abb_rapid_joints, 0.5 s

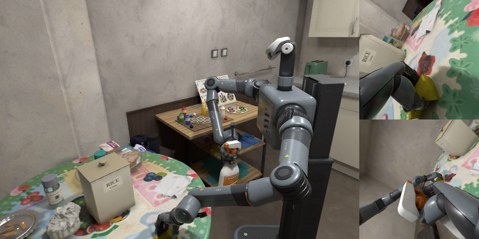R joints 86 50 -128 124 -92 -48 -101, 269 93 190, -45 89 6, 88 45 -16, 8, tips 16 39 121, 26 74 123, 6 52 120, -15 69 120. L joints 30 74 -57 96 80 -25 -36, 582 358 -29, 23 18 -96, -58 81 1, 30, tips 17 -16 124, 25 -63 125, 6 -63 125, -14 -61 122. Torso joints 653. Base. Camera 444 1056 762, 8 -93 -37, -100 -7 -5
T_ROB_R: MoveAbsJ [86.0,49.7,-128.4,123.9,-91.7,-48.4,-101.1], vmax, fine, tool0;
T_ROB_R: g_MoveTo 7.6;
T_ROB_R: Set_thumb [16.1,38.9,121.0];
T_ROB_R: Set_index [26.1,74.2,123.3];
T_ROB_R: Set_middle [5.6,51.9,120.4];
T_ROB_R: Set_ring [-14.5,68.6,119.5];
T_ROB_L: MoveAbsJ [29.7,73.9,-57.0,95.9,79.6,-24.5,-35.7], vmax, fine, tool0;
T_ROB_L: g_MoveTo 30.2;
T_ROB_L: Set_thumb [16.8,-15.8,124.0];
T_ROB_L: Set_index [24.9,-62.5,125.0];
T_ROB_L: Set_middle [5.6,-62.5,125.4];
T_ROB_L: Set_ring [-13.8,-61.2,121.6];
Set_torso [653.2];
Set_base [0.0,0.0,0.0];

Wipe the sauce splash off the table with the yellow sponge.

T_ROB_R: MoveAbsJ [86.3,49.8,-128.3,124.3,-91.2,-48.0,-101.9], vmax, fine, tool0;
T_ROB_R: g_MoveTo 0.0;
T_ROB_R: Set_thumb [20.3,60.8,112.0];
T_ROB_R: Set_index [26.0,55.8,119.1];
T_ROB_R: Set_middle [5.6,51.8,120.4];
T_ROB_R: Set_ring [-14.6,63.3,118.6];
T_ROB_L: MoveAbsJ [33.1,67.2,-57.8,92.8,71.8,-27.6,-28.8], vmax, fine, tool0;
T_ROB_L: g_MoveTo 15.4;
T_ROB_L: Set_thumb [17.1,-25.0,123.3];
T_ROB_L: Set_index [24.9,-58.4,124.6];
T_ROB_L: Set_middle [5.6,-59.6,123.9];
T_ROB_L: Set_ring [-13.8,-59.5,121.2];
